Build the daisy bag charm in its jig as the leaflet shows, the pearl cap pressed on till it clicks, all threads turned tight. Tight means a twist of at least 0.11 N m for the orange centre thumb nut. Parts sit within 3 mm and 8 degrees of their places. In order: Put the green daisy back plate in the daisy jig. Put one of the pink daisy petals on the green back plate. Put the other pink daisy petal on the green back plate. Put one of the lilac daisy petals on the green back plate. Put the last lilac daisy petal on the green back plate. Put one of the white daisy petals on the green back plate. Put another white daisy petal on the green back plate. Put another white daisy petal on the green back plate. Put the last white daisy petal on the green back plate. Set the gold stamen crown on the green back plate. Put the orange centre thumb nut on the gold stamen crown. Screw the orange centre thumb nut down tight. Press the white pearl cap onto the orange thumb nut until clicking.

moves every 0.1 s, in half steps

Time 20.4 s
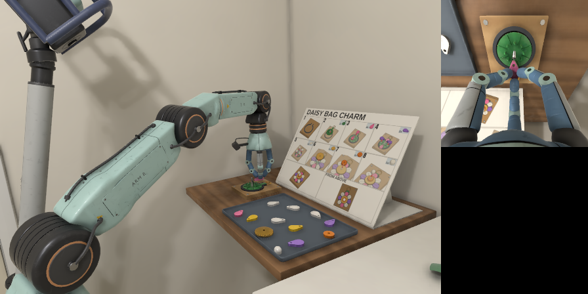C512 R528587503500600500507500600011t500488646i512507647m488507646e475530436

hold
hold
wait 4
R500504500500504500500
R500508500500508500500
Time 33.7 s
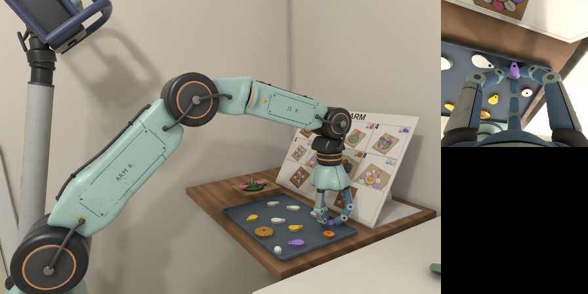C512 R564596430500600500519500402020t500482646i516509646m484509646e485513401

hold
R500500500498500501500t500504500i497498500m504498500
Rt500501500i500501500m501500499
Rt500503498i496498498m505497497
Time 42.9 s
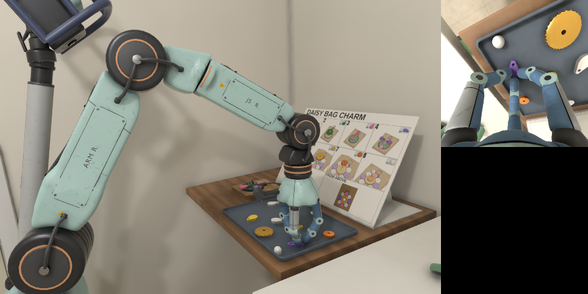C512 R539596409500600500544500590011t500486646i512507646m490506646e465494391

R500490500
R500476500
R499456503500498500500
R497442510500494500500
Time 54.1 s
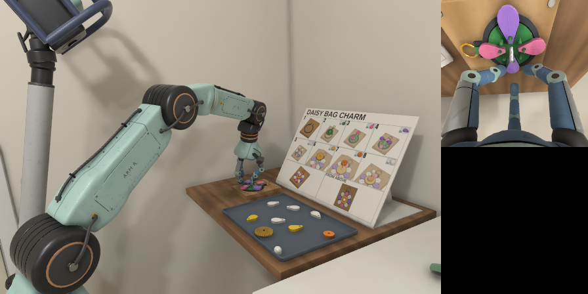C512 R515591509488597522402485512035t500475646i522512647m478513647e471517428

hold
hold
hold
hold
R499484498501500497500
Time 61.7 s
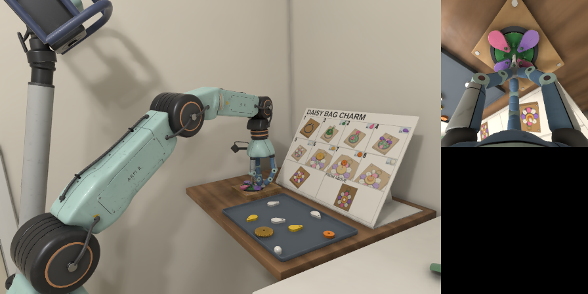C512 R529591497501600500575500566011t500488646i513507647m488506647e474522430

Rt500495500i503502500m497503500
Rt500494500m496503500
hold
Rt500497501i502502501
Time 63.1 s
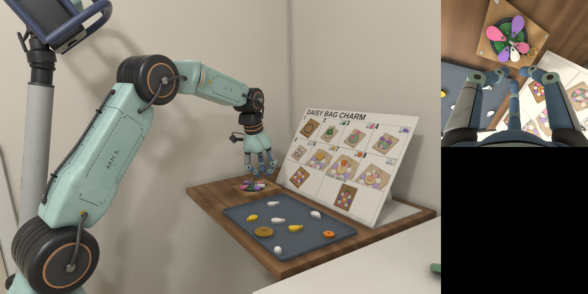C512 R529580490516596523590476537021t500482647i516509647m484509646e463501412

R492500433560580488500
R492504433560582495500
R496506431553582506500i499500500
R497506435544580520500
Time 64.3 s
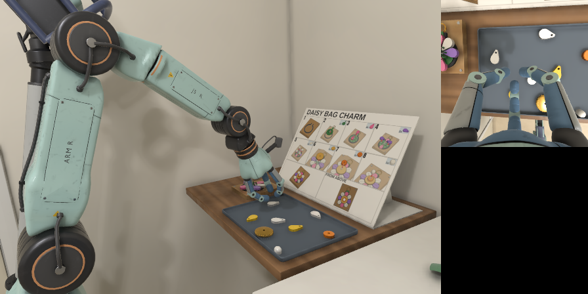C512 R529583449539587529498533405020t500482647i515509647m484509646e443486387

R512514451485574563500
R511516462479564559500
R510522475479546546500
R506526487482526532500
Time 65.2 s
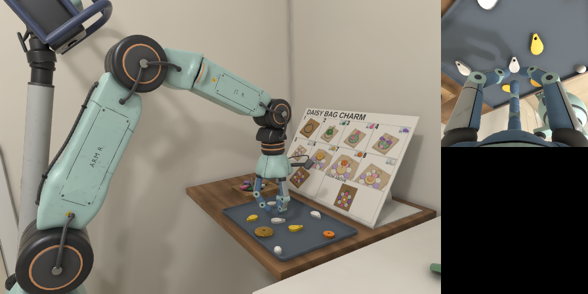C512 R531589439500600500441500420020t500482647i515509647m484509646e462495398

R500514500
R497526499
R497530499
R499524498
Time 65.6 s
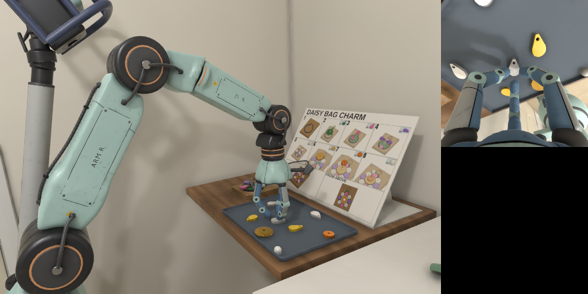C512 R530593438500600500441500419020t500482647i515509647m484509646e463495398

R499514498
hold
hold
Rt500505500i495497500m504498500
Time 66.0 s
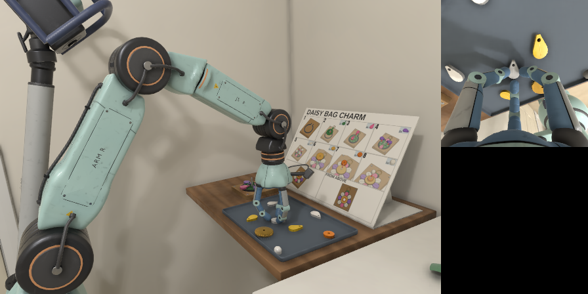C512 R530595438500600500441501419019t500483647i515509647m484509646e463496399

hold
Rt500505500i495497500
Rt500505500i494497499m504498500
Rt500505500i495497499m504498500
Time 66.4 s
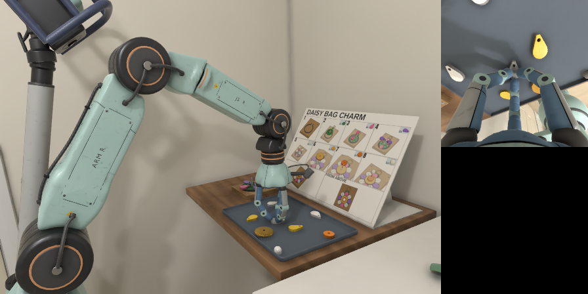C512 R530595438501600500441501419010t500488648i511507648m488507647e463496398

Rt500502499i497498498m502499499
Rt500505496i493495495m506496496
Ri492495495
Rt500506497
hold
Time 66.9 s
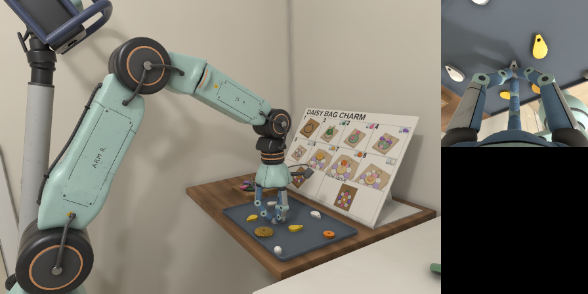C512 R530595438501600500441501419010t500487647i511506647m487507647e463496398

hold
R501490502
R501478502
R501460502498498501500
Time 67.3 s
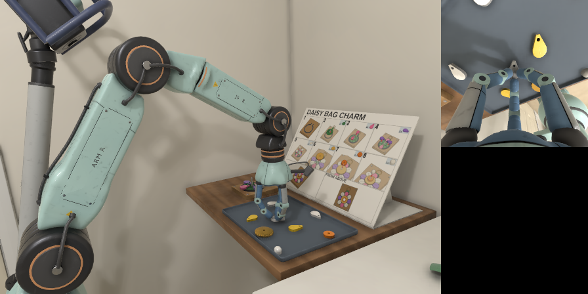C512 R530594438501600500441501419010t500488647i510507647m487507647e462495398

R498448507498494501500
R491446533501474502500
R486454565501452502500
R480474591500434500500
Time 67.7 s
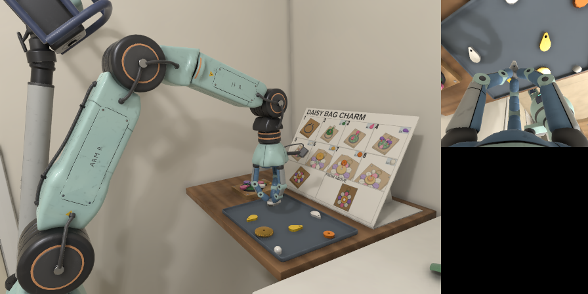C512 R528582445500600500457500410010t500488647i510507647m487507647e461495399

R478490606500422500500
R475498612500418500500
R477500611501418502500
R477500605501422502500
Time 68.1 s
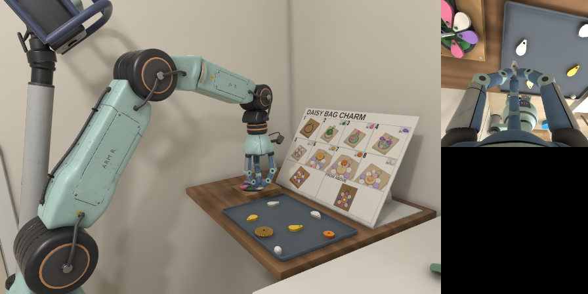C512 R523581469500600499516499401010t500488647i510507647m487507647e464500410

R480500595500430500500
R481502582502438499500
R485506569503448501500
R490516548501464502500
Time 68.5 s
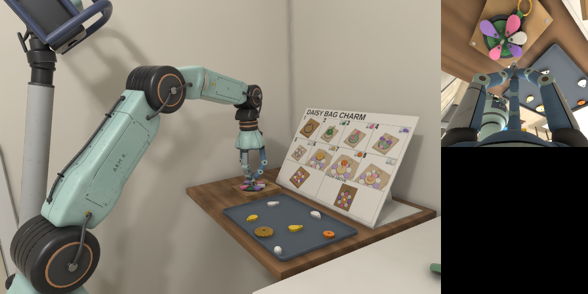C512 R519581487500600500559500419010t500488647i510507647m487507647e466507420

R494528530500478500500
R496526512500490500500
R499518503
R500512500502500499500
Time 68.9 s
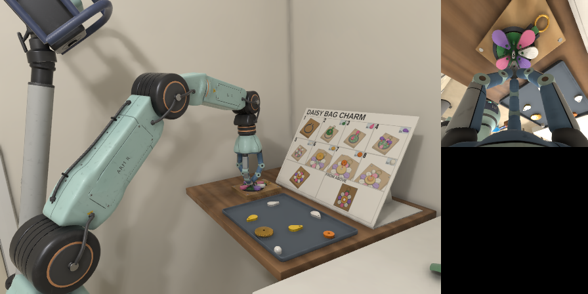C512 R518586491500600499567500426010t500488647i510507647m487507647e467510423

hold
hold
hold
hold
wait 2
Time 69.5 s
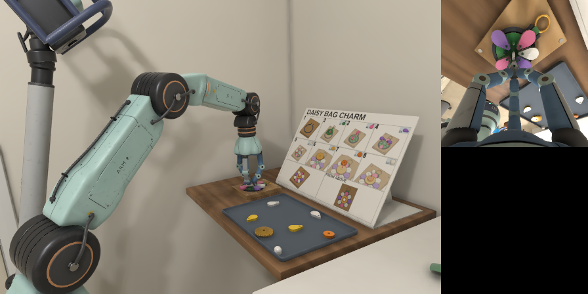C512 R518587491500600500567500426010t500488647i510507647m487507647e467510423

R500504500500496500500
R498508501500494500500
R498512501
R500514500500498500500
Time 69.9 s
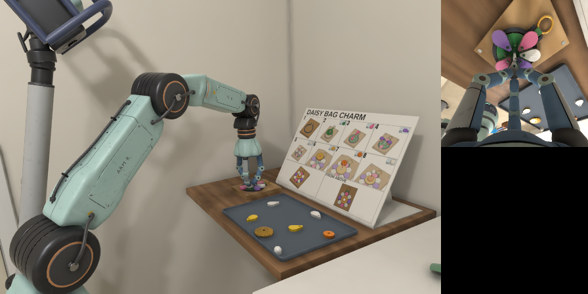C512 R518589491500600500569500428010t500488647i510507647m487507647e467510423

R500514500
R500512500
Rt500503498i496497497m505498497
R500502500t500498499i501500499m501500499
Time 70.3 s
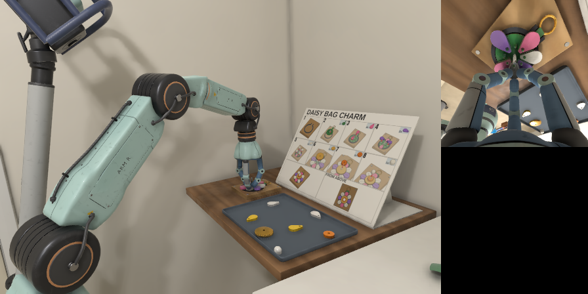C512 R518591491500600500570500428010t500488647i510507647m487507647e467511423

Rt500495500i505502500m498502500
Rt500494500i505502500m497502500
hold
Rt500498500
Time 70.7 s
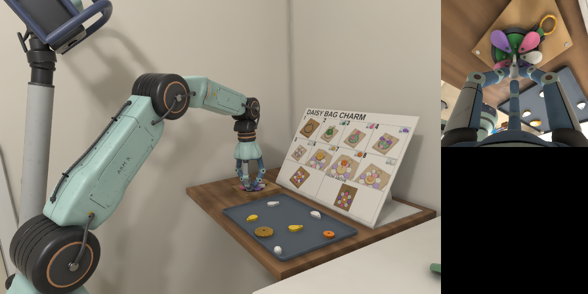C512 R518591491500600500570500428020t500482646i515509647m485509647e467511423

hold
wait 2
R500484500504500499500
R500468496511504494500
R504452477530520484500
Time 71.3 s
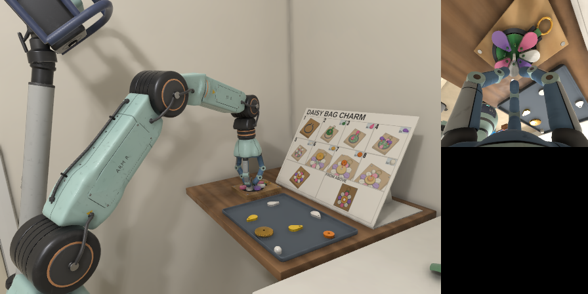C512 R518587491502600504569501427020t500482647i515509647m484509647e466508421

R513450459549538476500
R519468437557560477500
R526496426554576484500
R533512428533582503500
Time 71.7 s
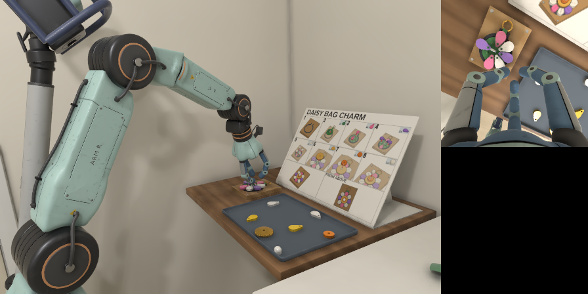C512 R523581479526590534535524410020t500482647i516509647m484509647e453491399

R534516436509576524500
R537524450483568540500
R534526464465554549500
R524528478463536544500
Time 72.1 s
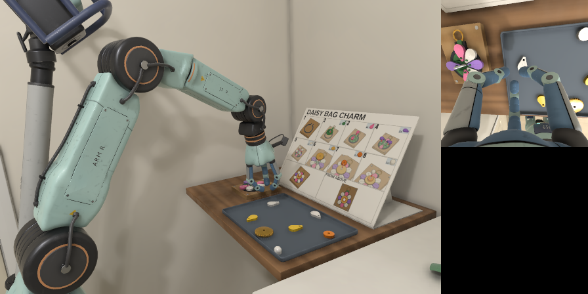C512 R530585468515598515481518403020t500482647i516509647m484509647e461496404

R514528491469520533500
R505518496483508517500
R502508499492502507500
hold
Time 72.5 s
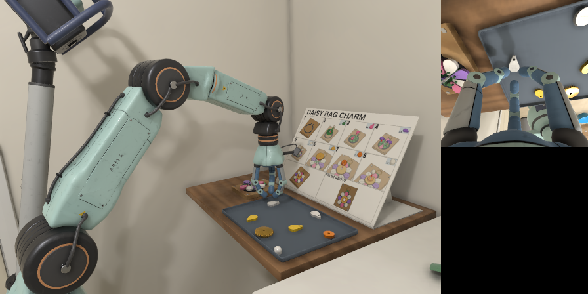C512 R531589466500600500471500404020t500482647i516509647m484509647e469504411

hold
hold
R500514500
R500526500
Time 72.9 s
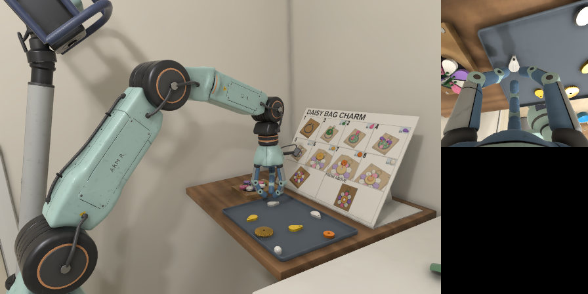C512 R531590466500600500471499404020t500482647i516509647m484509647e469505412

R502530499502498499500
R499524498
R499514498
hold
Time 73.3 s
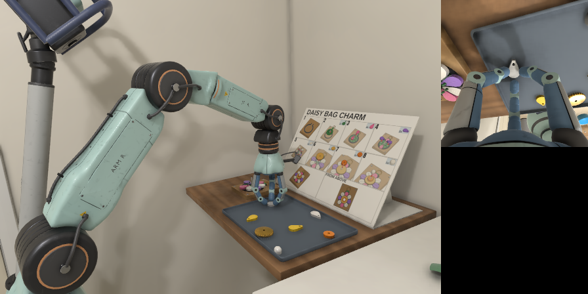C512 R531595466500600500472500404020t500482647i516509647m484509647e470506412

hold
Rt500505500i495497500m504498500
hold
Rt500505500i495497500m504498500
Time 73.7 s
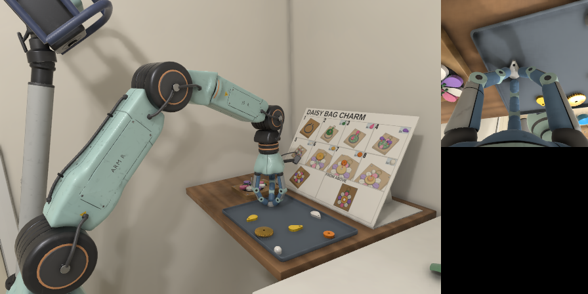C512 R531595466500600500472500404014t500485647i513507647m486508647e470506412

Rt500505500i500500499m505497500
R500502500t500505500
Rt500501499i499499499m501499499
Rt500504498i494497498m505497497
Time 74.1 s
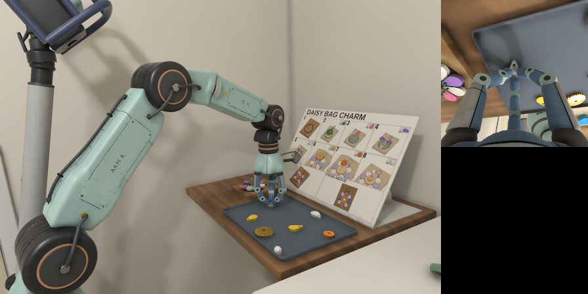C512 R531595466500600500472500404010t500488647i512507646m489507647e470505412

Rt500505497i492496497m507496496
Rm507496496
hold
hold
R500492500
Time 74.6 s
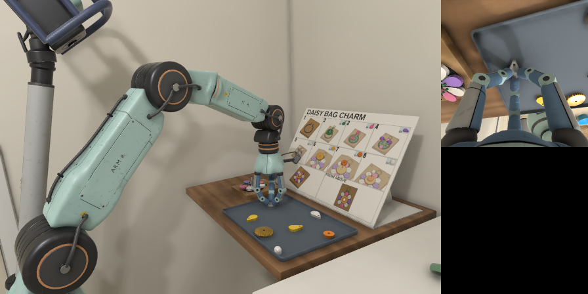C512 R531595466500600500472500404010t500487647i511507647m489507647e470505412

R500478500
R500458500500498500500t500504498m506496497
R499446503500490500500i494496497m505497497
R497446514498462501500
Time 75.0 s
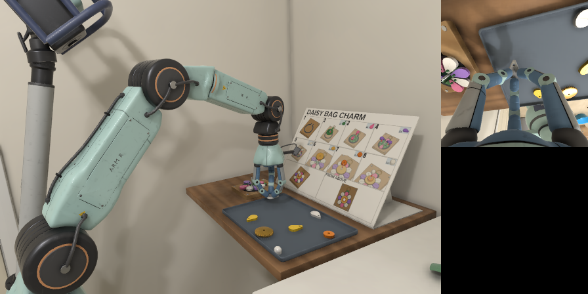C512 R531587466500600500475500403010t500487647i511507647m488506647e469504411

R495456526498432501500
R495476532500410500500
R494492534500400500500i494496497m506497497
R492498537500396500500t500505498i493495497
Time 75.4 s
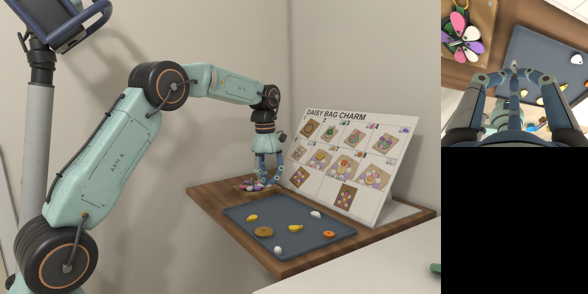C512 R530581472500600500535500406010t500487647i511507647m488506647e468505413

R493500539499394503500i493495496m507496496
R494500536499394503500
R494502536500394500500t500506497
R494500534502394499500m507497497
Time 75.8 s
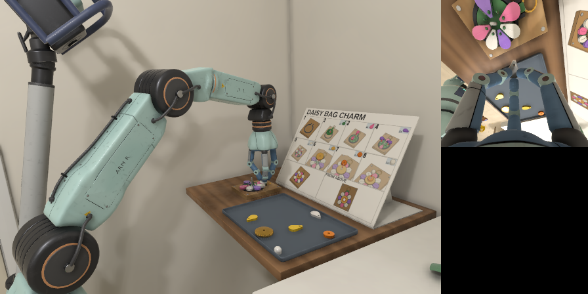C512 R529581480500600500591500459010t500487647i511507647m488506647e470509418

R492498535501396502500
R492500537501396502500
R494500536500394500500
R494500536500394500500
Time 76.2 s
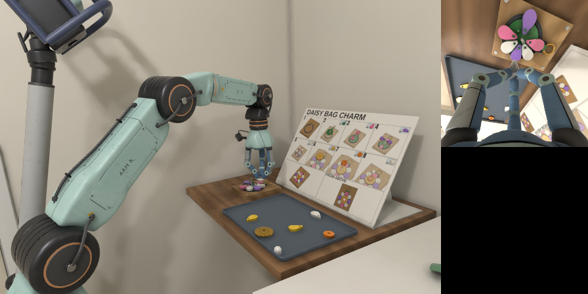C512 R527581488500600500594500535010t500487647i511507647m488506647e470513423

R492500537500394500500
R492500537500394500500
R492500535500396500500
R494500534498396501500
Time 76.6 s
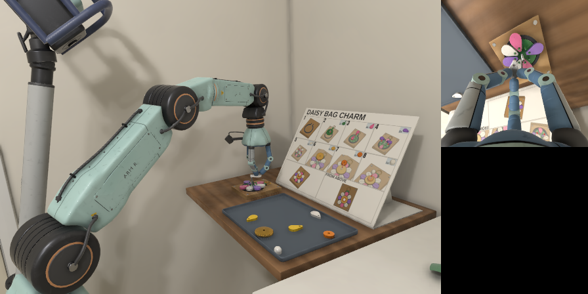C512 R525581496500600500541500591010t500487647i511507647m488506647e471518428

R494500534498396501500
R494500534500404500500
R494500530500410500500
R495502527500420500500
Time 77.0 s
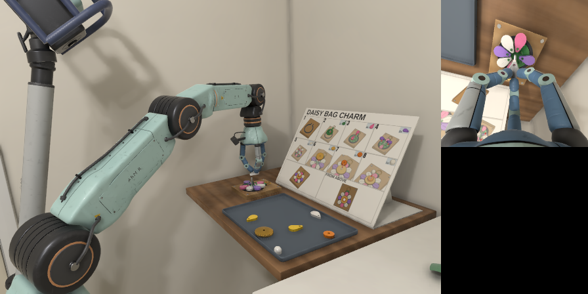C512 R524581503500600500470500595010t500487647i511507647m488506647e472525434

R496504523500434500500
R496516517500450500500
R498526511500466500500
R500526506500482500500t500505498i494496497m506497497
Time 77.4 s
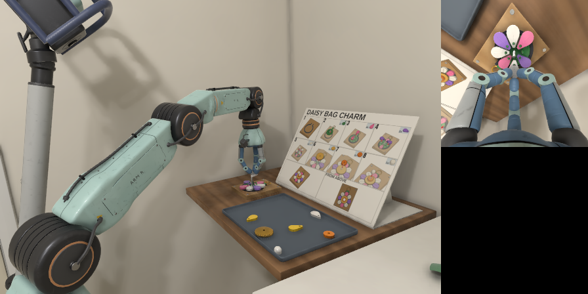C512 R523584507500600500436500576010t500487647i511507647m488506647e472529437

R501520502t500504498i495496497m505498497
R500512500
hold
R500502500
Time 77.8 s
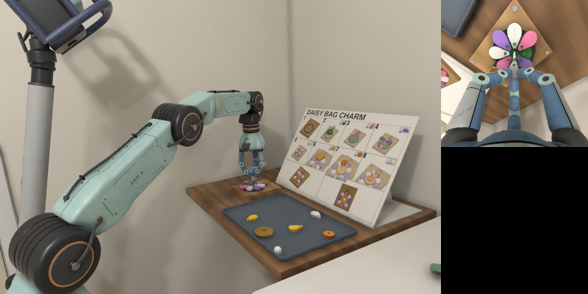C512 R523587507500600500433500575010t500487647i511507647m488506646e472529437

hold
hold
hold
hold
R501502502500494500500
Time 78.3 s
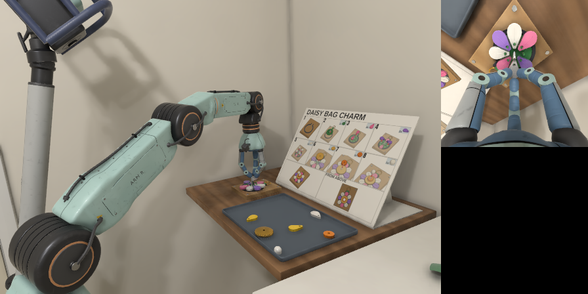C512 R523587507500600500433500574010t500487647i511507647m488506646e472529437

R499504503500488500500
R497508503500490500500
R499514503500494500500
R500516500
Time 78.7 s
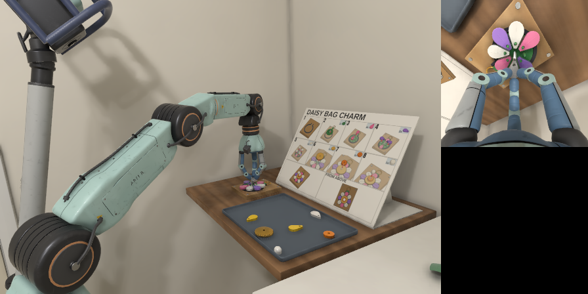C512 R523589508500600500429500570010t500487647i511507647m488506646e472530438

R500516500m505498498
Rt500502499i497498498m503499499
R500504500t500498499i502500499m499501499
Rt500495500i504502500m497503500
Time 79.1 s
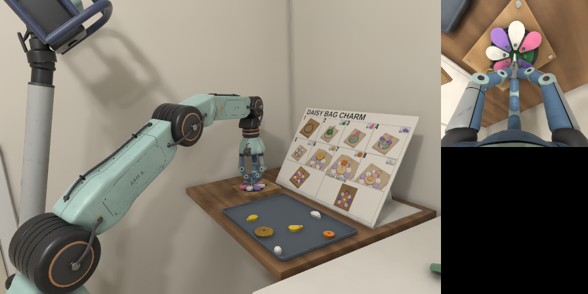C512 R523591508500600500429500570010t500487647i511507646m488506646e472529438

Ri505502500m496503500
hold
R500500500
Rt500498500i504502501
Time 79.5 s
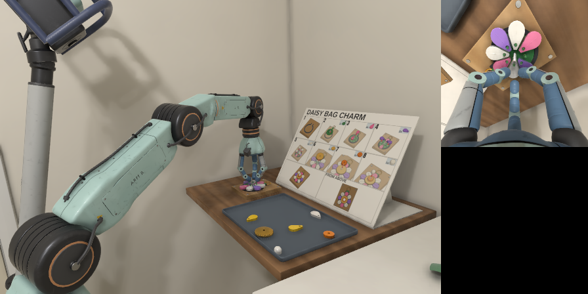C512 R523591508500600500429500570018t500483646i514508646m484509646e472529438

hold
hold
Rt500498501i504502502
R500498500
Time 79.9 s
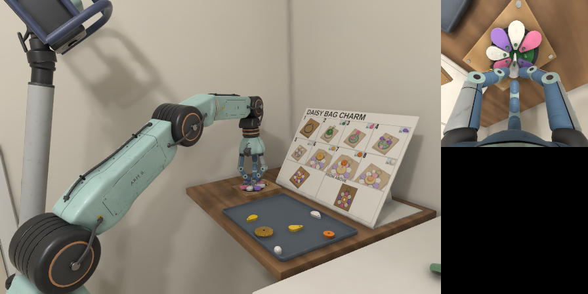C512 R523591508500600500429500570019t500482646i514509646m484509646e472529438

R499486498502500499500
R500470496507500497500t500501500i504502502
R508454480521498488500i502501500
R516448462535496479500i499499499
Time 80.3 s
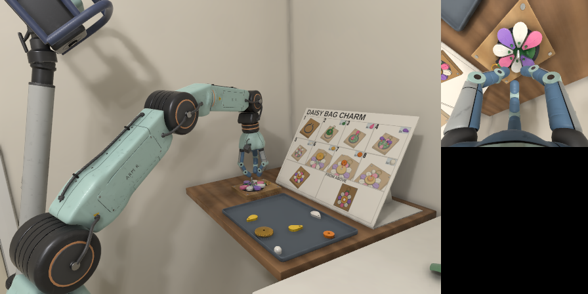C512 R524585507504600507428498570022t500482647i518510648m484509646e470521432

R524460438540496470500i498499499
R533484422542494465500
R537500410538494460500
R540504402530498455500
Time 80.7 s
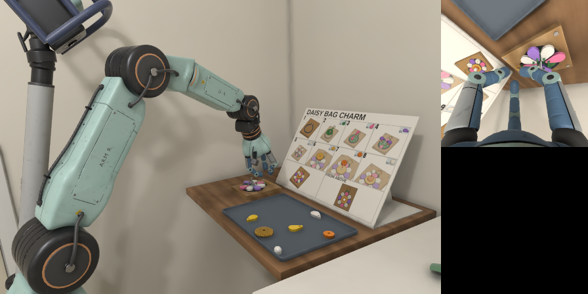C512 R532580489531586540425497566020t500482647i516509647m484509646e460497407

R543506403517498455500
R547508403503498467500
R552510404489500483500
R555510407476500498500
